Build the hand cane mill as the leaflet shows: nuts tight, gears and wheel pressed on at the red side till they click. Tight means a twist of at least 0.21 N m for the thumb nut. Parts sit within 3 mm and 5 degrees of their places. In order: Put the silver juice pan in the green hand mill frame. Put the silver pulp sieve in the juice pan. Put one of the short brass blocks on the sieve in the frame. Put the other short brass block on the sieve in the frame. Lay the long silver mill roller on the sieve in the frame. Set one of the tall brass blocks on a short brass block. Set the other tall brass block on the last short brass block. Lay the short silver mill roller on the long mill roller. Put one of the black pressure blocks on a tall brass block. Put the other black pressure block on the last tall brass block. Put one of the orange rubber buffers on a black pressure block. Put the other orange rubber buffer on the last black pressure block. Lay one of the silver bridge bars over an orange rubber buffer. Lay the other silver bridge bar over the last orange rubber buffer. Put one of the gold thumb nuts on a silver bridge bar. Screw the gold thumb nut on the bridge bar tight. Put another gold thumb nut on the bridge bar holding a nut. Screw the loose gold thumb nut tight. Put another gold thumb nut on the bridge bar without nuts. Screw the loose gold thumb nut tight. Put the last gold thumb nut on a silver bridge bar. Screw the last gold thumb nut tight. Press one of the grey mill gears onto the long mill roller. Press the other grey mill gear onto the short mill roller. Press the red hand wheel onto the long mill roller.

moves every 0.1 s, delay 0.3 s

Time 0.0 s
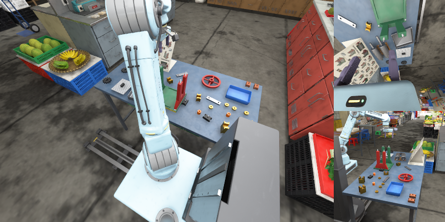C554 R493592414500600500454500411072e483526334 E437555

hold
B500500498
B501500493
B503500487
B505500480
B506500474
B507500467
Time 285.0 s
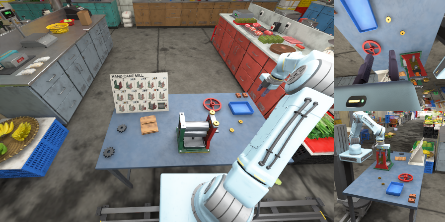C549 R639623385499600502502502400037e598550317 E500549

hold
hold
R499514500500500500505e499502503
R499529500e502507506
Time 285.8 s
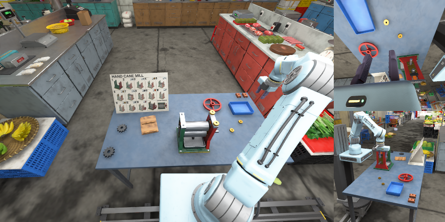C549 R639629384500600500506500400042e598552319 E500549

R500563499
R500559500
R499552500
R499543500
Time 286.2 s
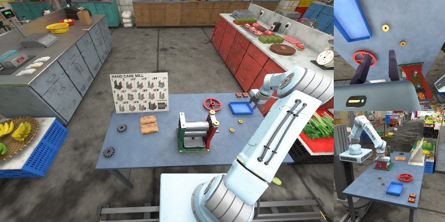C549 R639654384500600500506500400042e603562324 E500549

R500529500
R500518500
R500508500
hold
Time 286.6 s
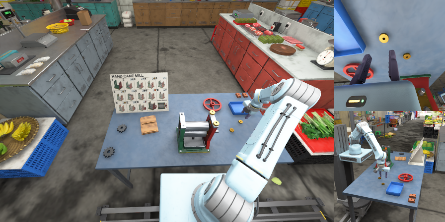C549 R639677384500600500506500400042e608574329 E500549

R501500500
hold
hold
hold
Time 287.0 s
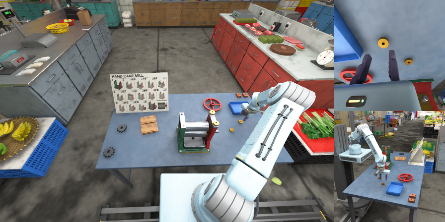C549 R639682384500600500506500400042e608577330 E500549

R501510500500501500500
R501520500500503500500
R501524500
R500521500
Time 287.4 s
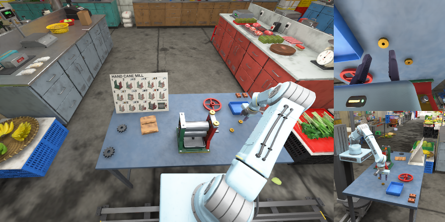C549 R639682384500600500506500400042e609577330 E500549

R500517500
R500512500
R500506499
hold
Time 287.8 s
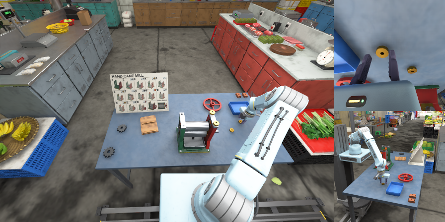C549 R640692384500600500503500400042e610584332 E500549

hold
R500500500500500500477
hold
hold
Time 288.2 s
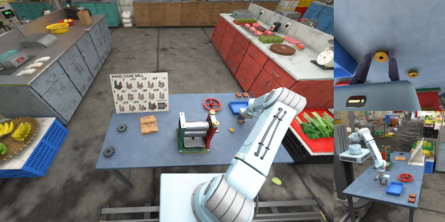C549 R640694384500600500503500400042e611586333 E500549

hold
R500498500
R500491500
R500482500
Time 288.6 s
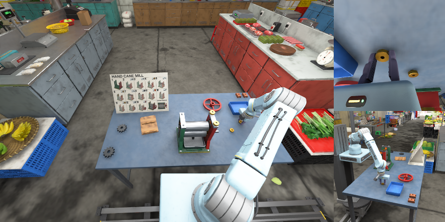C549 R640694384500600500503500400028e611586333 E500549

R500480500
R500482500
R500487500
R501491500
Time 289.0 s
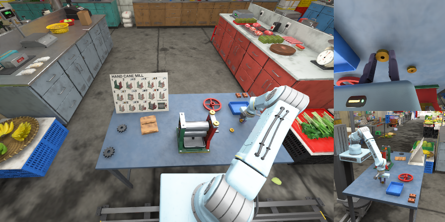C549 R640689384500600500503500400028e610583332 E500549

R500496500
hold
hold
hold
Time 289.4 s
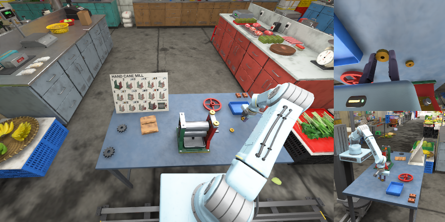C549 R640684384500600500503500400028e609579331 E500549

R489493499500497500500
R475486498500494500500
R462478497500491500500
R454474496500489500500
R448470495500486500500
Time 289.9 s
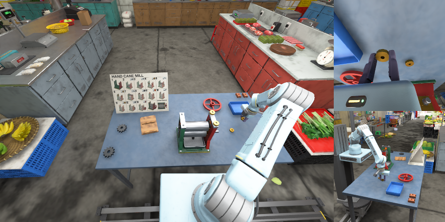C549 R638683384500600500505500400028e608577330 E500549

R445469494499484501500
R445469495499483501500
R445469495499483500500e468468491
R445469494500482500500e467470489
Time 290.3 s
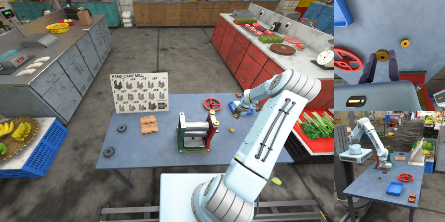C549 R619672382501600501521501402028e599563328 E500549

R444468495500482501500
R444468495499481501500
R445469495499481500500
R444469495500481500500
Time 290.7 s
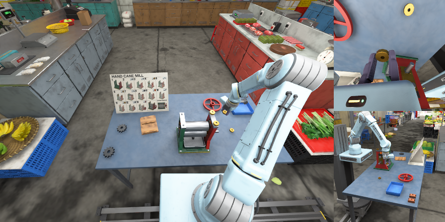C549 R595658380500600500546500411028e585548324 E500549

R445468495500481500500
R444468495500481500500
R444469495499482500500
R446469495499483500500
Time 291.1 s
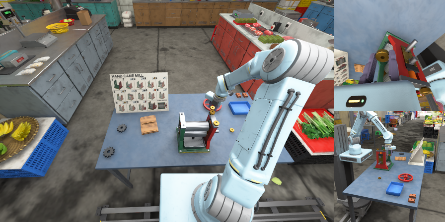C549 R571645378500600500569500428028e573538318 E500549

R445469495500483501500
R444470494500484501500
R446474492500485500500
R454488486500486500500
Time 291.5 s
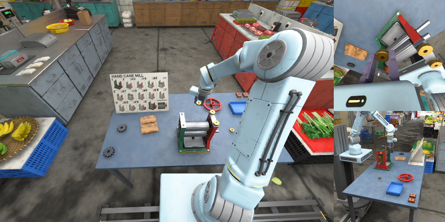C549 R547631376501600500586499449028e563531312 E500549

R467502478500488500500
R492511473500493500500
R513514473
R516514483
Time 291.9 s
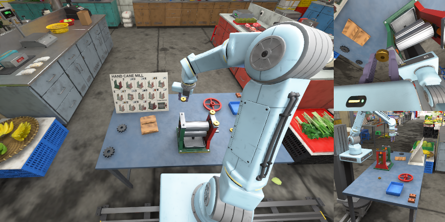C549 R524621372500600500596500471028e555528308 E500549

R507513494
R501509499
R501504499
hold
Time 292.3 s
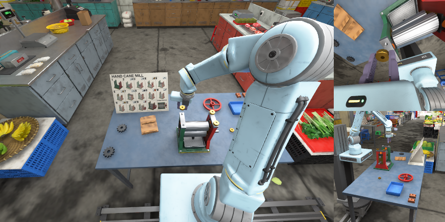C549 R525626362500600501597500477028e554526304 E500549

hold
hold
hold
R499505500
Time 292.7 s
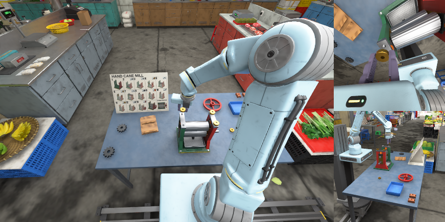C549 R525629361500600500597500476028e555526305 E500549

R499510500500501501500
R499511500
R500509500
R500508500
R500507499500503500500
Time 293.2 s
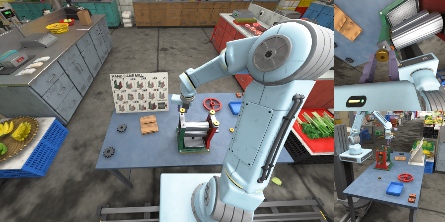C549 R525631361500600500597500476028e555527306 E500549

R499504498500516500500
R499502496500532500500
R497502496500545500500
R496502495500552500500
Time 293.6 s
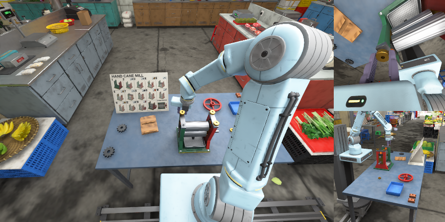C549 R525634361500600500597501474027e555528308 E500549

R494502496500555500500
R494502497500557500500
R493502499500557500500
R493502500500557501500
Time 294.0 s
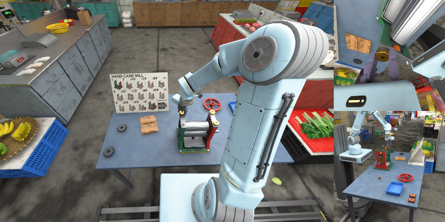C549 R524635360500600500565500424027e550527306 E500549

R493502502501557501500
R493502503500556500500
R494501505500555500500
R495501506500556500500
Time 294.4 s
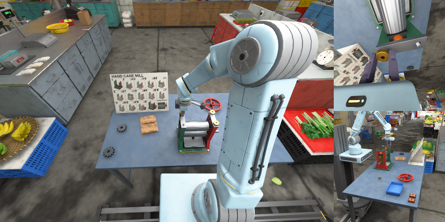C549 R521635359500600500486500401027e543526305 E500549

R496501507500557500500
R497501508500557500500
R499501508501555500500
R500501508501556500500
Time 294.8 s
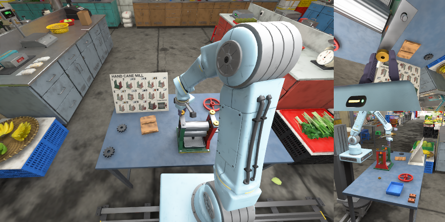C549 R519635360500600500418500443027e537526305 E500549

R502501508500556500500
R503501508500555500500e483503502
R505501507501556500500
R506501506501556500500
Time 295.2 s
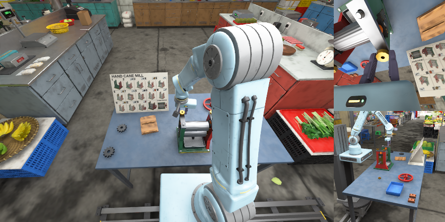C549 R518635363501600500403501523027e531527305 E500549

R507501504501556500500
R507501503501557500500
R508501502501557500500
R508501500501556500500
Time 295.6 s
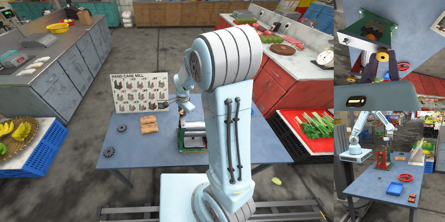C549 R520635365500600499451501587027e524529305 E500549

R507501498501555500500
R507501497501556500500
R506501496500557500500
R505501495500556500500
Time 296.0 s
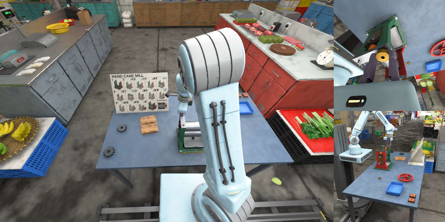C549 R523635365500600499532501595027e519530305 E500549

R504501494500556499500
R502501493500556499500
R501501494500550500500
R500501495500541500500e474512496
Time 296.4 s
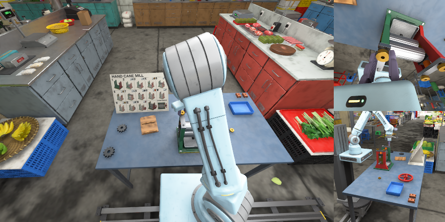C549 R525635364499600499591501541027e511532303 E500549

R500501497500524499500e479510497
hold
R501501500500502500500
hold
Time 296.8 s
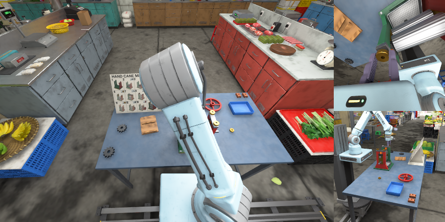C549 R525635361499600500595501470027e501535300 E500549

hold
R501501500500500500514
R501501500500500499513
hold
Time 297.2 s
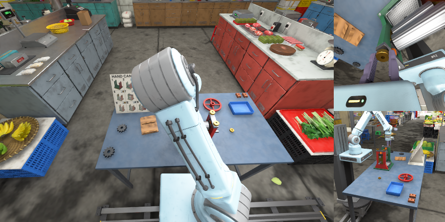C549 R525635361499600500593501463027e499537300 E500549

hold
R500500500500497500500
R502499502500483500500
R504499504500467500500
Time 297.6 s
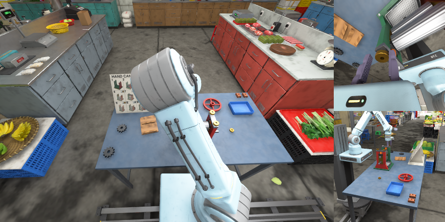C549 R525635361500600500593500463040e499537300 E500549

R504499507499453500500
R500499509499446500500
R497499509500443500500
R495500508500442501500
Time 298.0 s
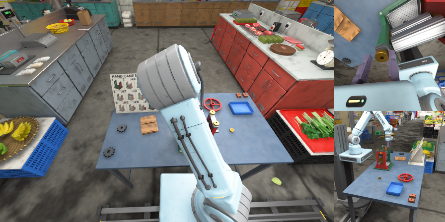C549 R526635362500600500599500488040e503535301 E500549

R494500507500442500500
R492500506500442500500
R491500503500441500500
R491500502499442500500
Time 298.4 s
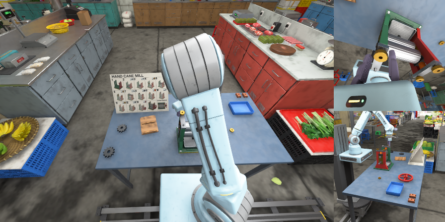C549 R525635365500600500576500565040e513532304 E500549

R491500500499442500500
R491500498500443500500
R491500495500442500500
R492500494500442500500
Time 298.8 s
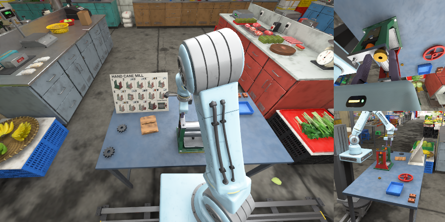C549 R521635367500600500498500600040e520530306 E500549

R494500493500442500500
R497500491500443500500
R498500490500442500500
R500500491500442500500
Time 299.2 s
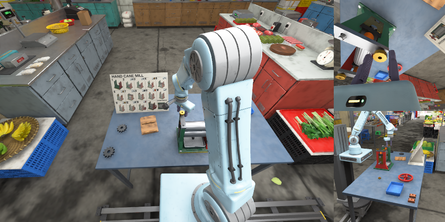C549 R518635365500600500422500562040e526529306 E500549

R502500491500444500500
R504500491500444499500
R505500493500444499500
R507500494500444500500
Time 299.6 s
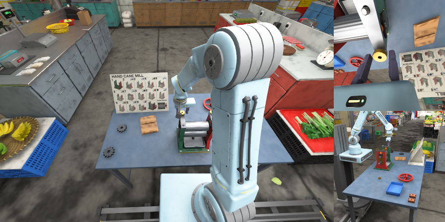C549 R517635362500600500402500481040e532527305 E500549

R508500496500446500500
R508500497500447500500
R508500499499447500500
R509500501499447500500
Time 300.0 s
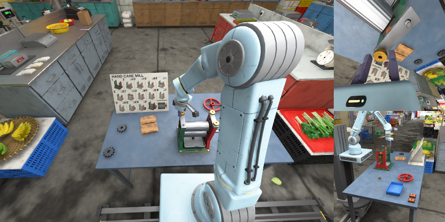C549 R519635358500600501448501415040e539526304 E500549

R509500503500447500500
R507500504500448500500
R506500505500449500500
R505501505500454500500
